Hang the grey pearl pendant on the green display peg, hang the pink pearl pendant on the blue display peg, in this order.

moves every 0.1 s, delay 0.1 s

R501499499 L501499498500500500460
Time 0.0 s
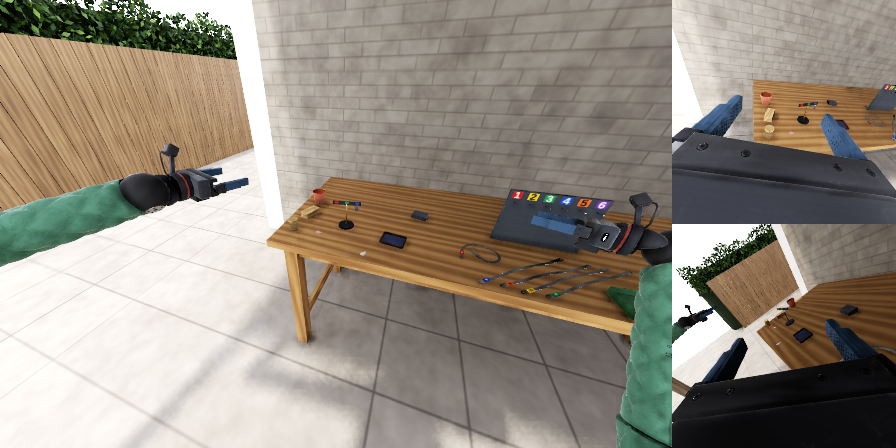C532 R624575375432507573572527564110e633668260 L421561410553512584584506446110e307566272

L507501502500499500460
L518504507499499500460
L532509513498498501460
L542513517498497501460
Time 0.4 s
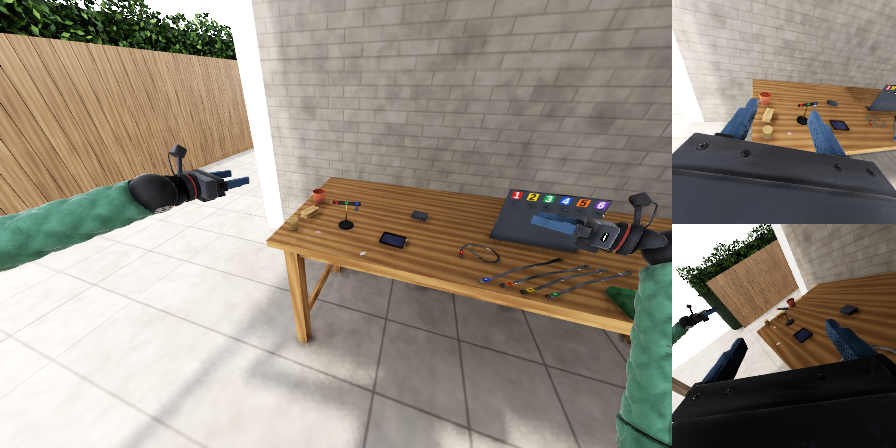C532 R624575376432507573572527564110e634667260 L426563413552513584584506447061e308570276

R501499499 L548517519498495501500
L551520519497495501500
L552521518496494501500
L550521518497494501500
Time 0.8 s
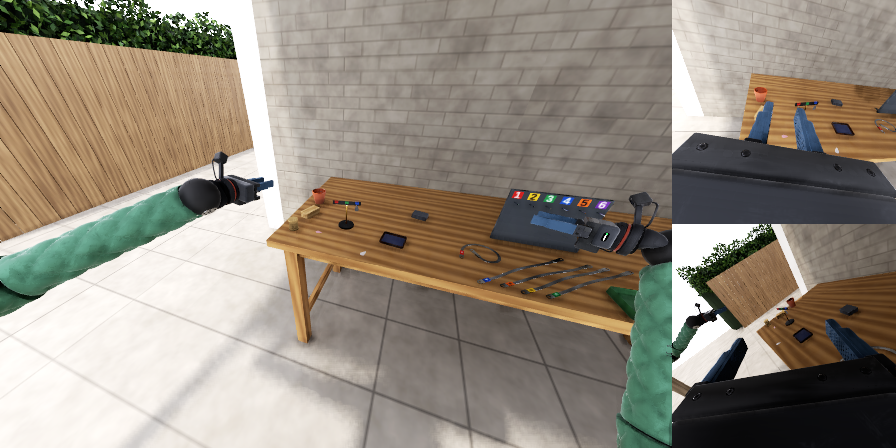C532 R624575375432507573572527564110e633667259 L445571421547517587587505451031e319590297

L550523517497494501500
R500499498 L550525517496494501500
L548525517496494501500
L548525517496494501500e555535540
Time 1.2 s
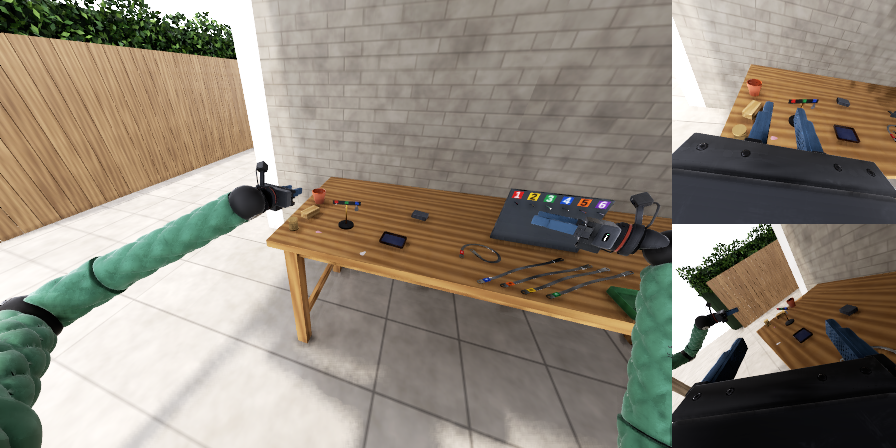C532 R624576375432507573572527564110e633667259 L465581428540523589591504459031e337606317

L548527518496494501500e558534537
L547527518496494501500e557529533
R500498499 L546528518495493501500e557526531
L546528519495493501500
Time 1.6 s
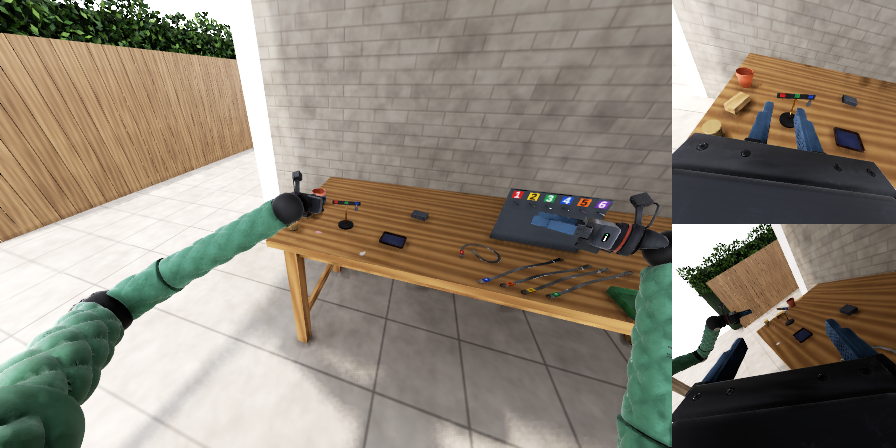C532 R624576375432507573572527564110e633668259 L484593436532528591594503466031e358619332

L545529520495493500500
L544529521496493500500
L541529522495493500500
L539529523495493500500
